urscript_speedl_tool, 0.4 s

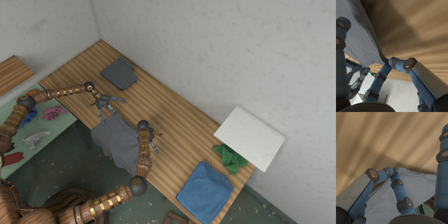R -68 1635 674, 5 100 7, -76 9 -64, 0, tips 0 -9 181, 129 0 171, 1 7 182, -115 0 177. L -347 1634 909, 56 77 -30, -53 61 58, 0, tips 0 3 178, 116 0 177, -1 -15 176, -116 0 177. Base. Camera 2520, 5 87 49, 100 -6 0

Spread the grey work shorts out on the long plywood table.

speedl(in_tool([-0.005, -0.028, 0.010, -0.01, 0.00, 0.02]), a=5) # right
rq_move(255) # right
set_thumb([0.000, 0.000, 0.000]) # right
set_index([0.000, 0.000, 0.000]) # right
set_middle([0.000, 0.000, 0.000]) # right
set_ring([0.000, 0.000, 0.000]) # right
speedl(in_tool([-0.027, 0.007, 0.009, -0.01, 0.03, -0.03]), a=5) # left
rq_move(255) # left
set_thumb([0.000, 0.000, 0.000]) # left
set_index([0.000, 0.000, 0.000]) # left
set_middle([0.000, 0.000, 0.000]) # left
set_ring([0.000, 0.000, 0.000]) # left
set_base([0.000, 0.000, 0.000])
